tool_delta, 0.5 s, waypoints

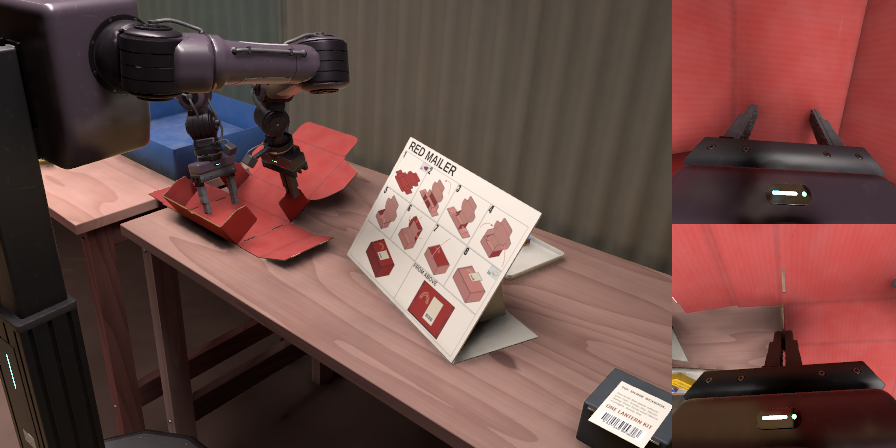R -102 641 1445, 19 96 20, -73 1 68, 4. L -292 707 1514, 19 97 -18, -69 0 -72, 76. Base. Camera 724, 0 45 89, 100 -1 0

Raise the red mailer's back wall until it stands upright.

R556503507498504498501 L496498510501500497500 B500500500
